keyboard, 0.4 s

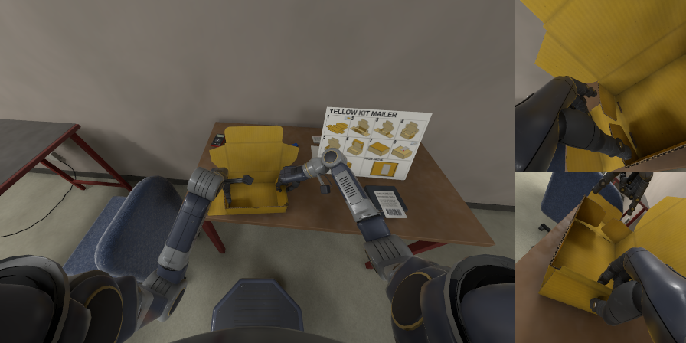R 108 608 382, -18 98 0, -98 -17 10, 3, tips 13 33 123, 17 58 123, 7 45 63, -10 43 56, -22 41 51. L -119 550 351, 0 100 1, 10 1 -99, 61, tips 29 1 126, 15 -106 123, 6 -44 77, -10 -41 75, -23 -39 70. Base. Head 0 52. Camera 665, 0 78 62, 100 0 0

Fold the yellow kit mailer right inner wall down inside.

R> x3 index 0 -1 -1 L> a2 f6 s5 i2 q3 z10 thumb -2 2 0 middle 0 0 -1 ring 0 -1 -4 little 0 0 -3
